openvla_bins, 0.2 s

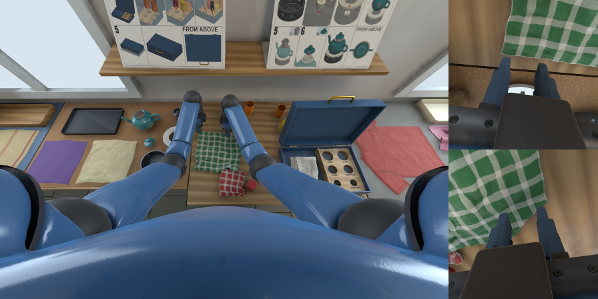R 25 -99 896, 0 45 89, 25 -86 44, 34. L -137 -120 907, 0 45 89, -9 89 -45, 33. Base. Head 0 63. Camera 847, 0 -45 -89

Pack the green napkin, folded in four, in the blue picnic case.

128 122 133 128 119 110 92 129 122 133 126 128 128 89 128 128 128 128 128
